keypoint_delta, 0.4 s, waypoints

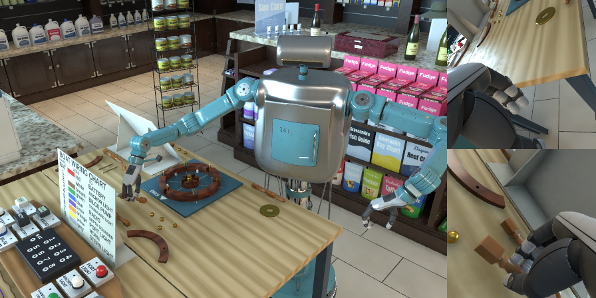R -393 931 1360, 0 100 0, -44 0 -90, 12, tips 16 34 124, 22 61 125, 4 61 125. L 504 874 1079, -1 100 -1, 99 1 -16, 49, tips 16 -15 124, 22 -78 125, 4 -79 125. Base. Camera 991, -1 47 88, 100 3 0

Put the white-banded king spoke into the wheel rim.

R508465506494500490506500510t501509498i500494498m500497499 L500500500504500499496500501t500500500i500500500m500500500 B500500500
